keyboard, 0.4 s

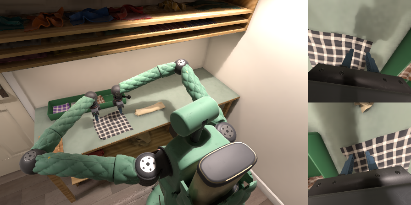R -239 991 969, 0 100 0, 44 0 -90, 36. L -409 991 884, 0 100 0, -44 -1 90, 36. Base. Camera 1045, 3 68 74, 100 -4 0

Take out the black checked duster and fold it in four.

R> a1 f7 s41 L> d32 f6 s24
